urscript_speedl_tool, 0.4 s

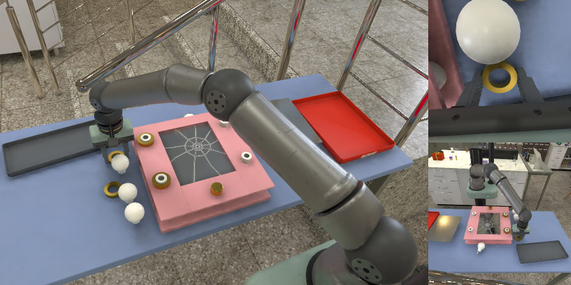R -230 752 661, 0 100 0, -92 0 -39, 47. Base. Camera 1626, 6 71 70, 100 -8 0

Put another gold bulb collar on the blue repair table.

speedl(in_tool([0.001, 0.000, 0.000, 0.00, 0.00, 0.00]), a=5)
rq_move(118)
set_base([0.000, 0.000, 0.000])
